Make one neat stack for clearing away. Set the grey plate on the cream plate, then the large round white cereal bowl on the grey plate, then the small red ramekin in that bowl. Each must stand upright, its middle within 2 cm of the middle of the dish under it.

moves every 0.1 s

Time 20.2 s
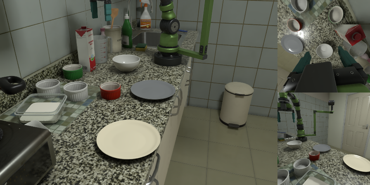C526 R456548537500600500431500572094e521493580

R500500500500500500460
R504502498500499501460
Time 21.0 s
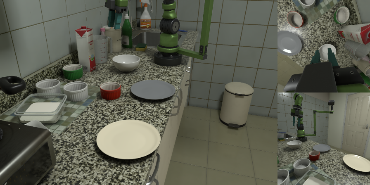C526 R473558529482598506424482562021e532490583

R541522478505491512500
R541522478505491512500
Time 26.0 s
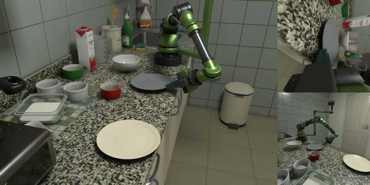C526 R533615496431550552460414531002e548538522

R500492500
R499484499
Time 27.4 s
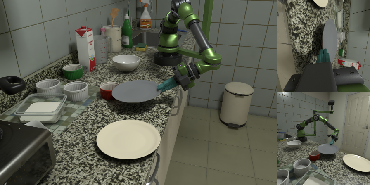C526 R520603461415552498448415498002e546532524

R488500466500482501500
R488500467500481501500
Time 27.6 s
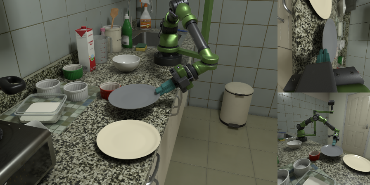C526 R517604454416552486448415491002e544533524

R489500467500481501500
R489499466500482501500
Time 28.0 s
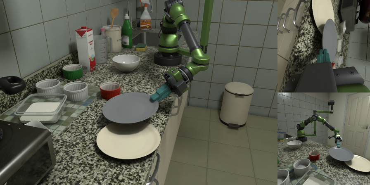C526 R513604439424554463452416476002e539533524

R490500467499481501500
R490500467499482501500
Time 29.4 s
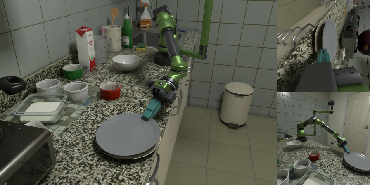C526 R507609418446553434466415460002e526541523

R500506500
R500504500500500500510
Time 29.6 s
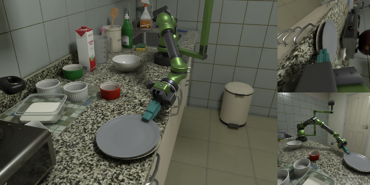C526 R507611418446553434466415460002e526542522

hold
hold
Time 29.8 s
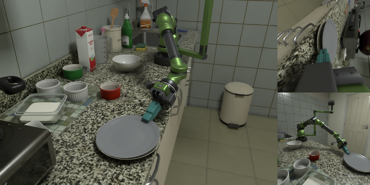C526 R507611418446554435466416459003e526543522

R500499500499500501500
hold
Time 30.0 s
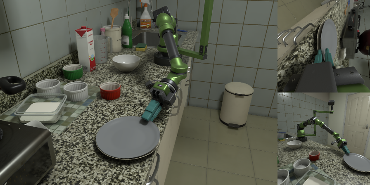C526 R506611418446553434466415459012e526542522

R500500500
hold
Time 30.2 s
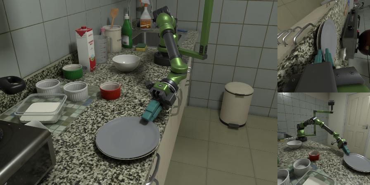C526 R507611418446553434466415460012e526542522

hold
R501499501
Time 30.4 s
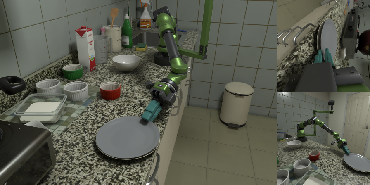C526 R506611418446553434466415460012e526542522

R503498503
R504497504
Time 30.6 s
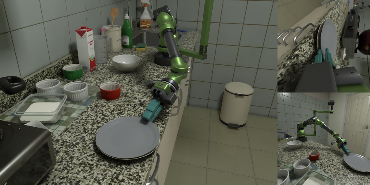C526 R507610419446553434466415460012e526542523

R504497505
R505498506
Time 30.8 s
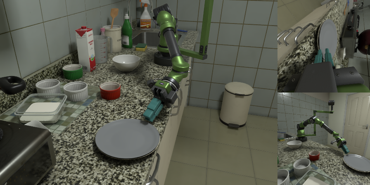C526 R508609420446552434466415460012e527540523

R505501507
R506503507
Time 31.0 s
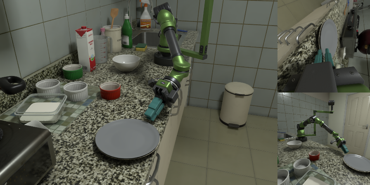C526 R509610421446552434466415460012e527539524

R507502508500500500514
R509498512e499490504
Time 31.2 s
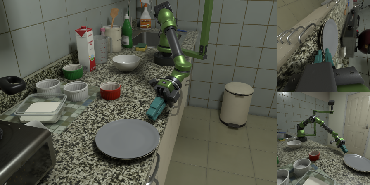C526 R511610423446552434466415460012e527538524

R510494517e498484507
R507486524499502499500
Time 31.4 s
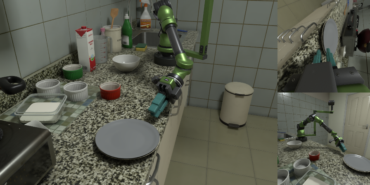C526 R513608427446552434466415460026e527534525

R501479531498504499500
R494473535496509497500
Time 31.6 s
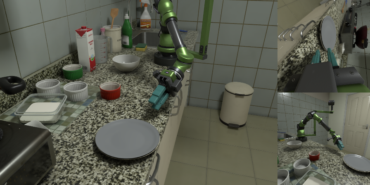C526 R513603434444551435464414463026e527528529

R490472536494513496500
R489476535492516495500
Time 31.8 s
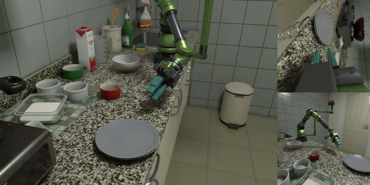C526 R511597442439550438458414472026e527521534

R489481534492517494500
R489485534492517494500
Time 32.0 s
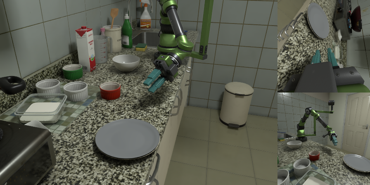C526 R508594449434549443451415483026e527516537

R488487536492517494500
R488491537492517495500
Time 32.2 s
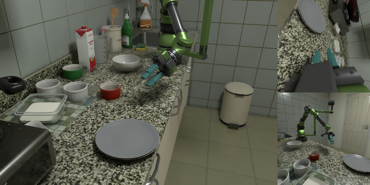C526 R506591457430549448446416494026e527512541

R489493537491517495500
R489496537491517494500e497489513
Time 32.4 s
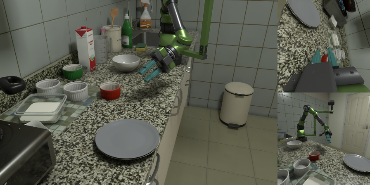C526 R504590465426548454443418507026e528509544

R489496537492517494500e496490513
R489497538492517495500
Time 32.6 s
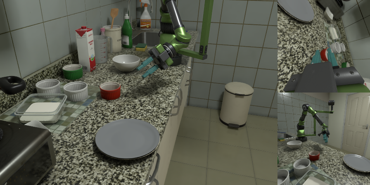C526 R501589473423549460441422519026e527507547

R489498538492517495500
R489498537492517494500
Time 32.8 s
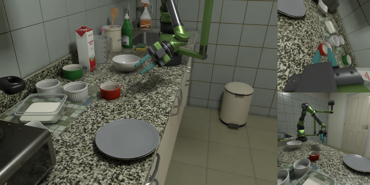C526 R499589481420550467441426531026e527504550

R490498537492517494500
R490498538492517495500
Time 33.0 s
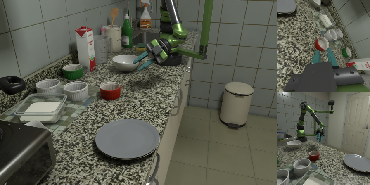C526 R497588489419552474442430543026e526502553

R490498538492517495500
R490498538492516495500
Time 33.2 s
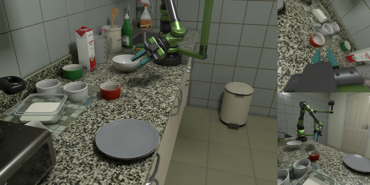C526 R494588497418553481446436554026e526500557

R491498538491516494500
R491499538491517494500
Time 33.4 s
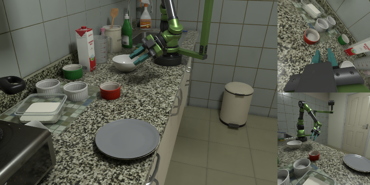C526 R492587505418556487450442564026e527497562

R491499538492517494500
R491498538492517495500
